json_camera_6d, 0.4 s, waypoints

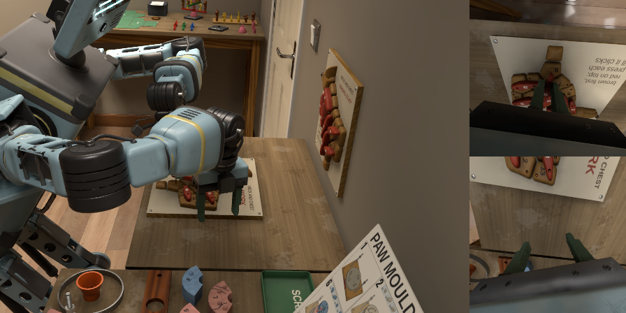R -36 123 1065, -6 88 47, 92 -14 37, 70. L -142 40 1244, 12 89 45, 13 -46 88, 14. Camera 695, 6 -88 -47
{"right": {"position": [-0.036, 0.123, 1.065], "rotation": [-0.390, -0.455, 0.801, 0.919, -0.140, 0.368], "gripper": 0.070}, "left": {"position": [-0.142, 0.040, 1.244], "rotation": [-0.984, 0.044, 0.172, 0.133, -0.461, 0.877], "gripper": 0.014}}

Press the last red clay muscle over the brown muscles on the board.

{"right": {"position": [-0.036, 0.123, 1.066], "rotation": [-0.390, -0.456, 0.800, 0.919, -0.139, 0.369], "gripper": 0.070}, "left": {"position": [-0.142, 0.051, 1.252], "rotation": [-0.981, 0.034, 0.193, 0.156, -0.459, 0.875], "gripper": 0.000}}
